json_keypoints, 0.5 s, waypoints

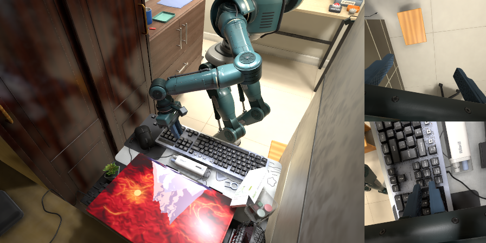R 171 -612 71, 32 12 -94, 34 -94 -1, 14. L 432 279 189, 0 0 -100, 0 100 0, 110. Base. Camera 615 -993 753, -51 46 -72, 67 74 0
{"right": {"points": [133.1, -627.3, 183.3, 165.4, -596.2, 70.7, 177.1, -628.6, 70.4]}, "left": {"points": [432.1, 279.3, 308.9, 432.1, 344.4, 188.9, 432.1, 214.4, 188.8]}, "base": [0.0, 0.0, 0.000]}

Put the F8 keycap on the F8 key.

{"right": {"points": [244.5, -606.2, 181.4, 277.6, -576.5, 68.8, 288.3, -606.1, 68.6]}}
